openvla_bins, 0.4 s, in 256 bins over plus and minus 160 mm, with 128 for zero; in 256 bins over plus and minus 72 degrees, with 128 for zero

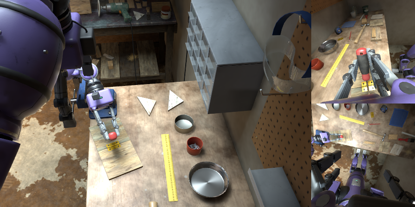R -162 -10 583, 0 68 73, 12 72 -68, 128. L -170 113 1124, 35 93 -9, -91 31 -29, 30. Camera 1042, 0 -69 -73

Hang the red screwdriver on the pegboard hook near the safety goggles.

128 128 128 128 128 128 255 135 153 131 121 130 126 1
